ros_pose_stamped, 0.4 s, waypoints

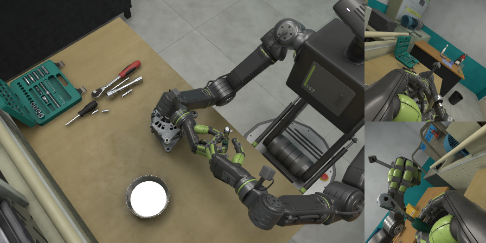R 491 -74 1027, -59 81 0, 81 59 -1, 15, tips 15 30 124, 23 60 125, 6 60 125, -11 42 56, -22 42 51. L 508 -51 1112, -72 -60 -35, -64 77 -1, 25, tips 16 -29 123, 23 -68 124, 7 -69 124, -10 -40 65, -21 -39 59. Camera 855 181 1968, -30 -37 -88, -76 65 -1
right_pose: {position: {x: 0.4913, y: -0.0742, z: 1.0274}, orientation: {x: -0.321, y: -0.629, z: -0.319, w: 0.632}}
right_gripper: {position: 0.0151}
right_thumb: {thumb_x: 0.0150, thumb_y: 0.0300, thumb_z: 0.1242}
right_index: {index_x: 0.0234, index_y: 0.0600, index_z: 0.1251}
right_middle: {middle_x: 0.0061, middle_y: 0.0603, middle_z: 0.1254}
right_ring: {ring_x: -0.0105, ring_y: 0.0422, ring_z: 0.0559}
right_little: {little_x: -0.0222, little_y: 0.0423, little_z: 0.0509}
left_pose: {position: {x: 0.5083, y: -0.0506, z: 1.1121}, orientation: {x: 0.275, y: -0.774, z: 0.197, w: 0.535}}
left_gripper: {position: 0.0248}
left_thumb: {thumb_x: 0.0155, thumb_y: -0.0289, thumb_z: 0.1229}
left_index: {index_x: 0.0231, index_y: -0.0684, index_z: 0.1244}
left_middle: {middle_x: 0.0065, middle_y: -0.0690, middle_z: 0.1239}
left_ring: {ring_x: -0.0097, ring_y: -0.0403, ring_z: 0.0649}
left_little: {little_x: -0.0210, little_y: -0.0395, little_z: 0.0586}

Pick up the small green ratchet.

right_pose: {position: {x: 0.4912, y: -0.0742, z: 1.0277}, orientation: {x: -0.321, y: -0.629, z: -0.319, w: 0.632}}
right_gripper: {position: 0.0002}
right_thumb: {thumb_x: 0.0165, thumb_y: 0.0481, thumb_z: 0.1183}
right_index: {index_x: 0.0219, index_y: 0.0519, index_z: 0.1222}
right_middle: {middle_x: 0.0055, middle_y: 0.0521, middle_z: 0.1218}
right_ring: {ring_x: -0.0107, ring_y: 0.0424, ring_z: 0.0558}
right_little: {little_x: -0.0218, little_y: 0.0423, little_z: 0.0507}
left_pose: {position: {x: 0.4926, y: -0.0670, z: 1.1032}, orientation: {x: 0.275, y: -0.774, z: 0.198, w: 0.535}}
left_gripper: {position: 0.0322}
left_thumb: {thumb_x: 0.0146, thumb_y: -0.0232, thumb_z: 0.1245}
left_index: {index_x: 0.0241, index_y: -0.0707, index_z: 0.1251}
left_middle: {middle_x: 0.0065, middle_y: -0.0704, middle_z: 0.1257}
left_ring: {ring_x: -0.0098, ring_y: -0.0403, ring_z: 0.0658}
left_little: {little_x: -0.0211, little_y: -0.0395, little_z: 0.0595}
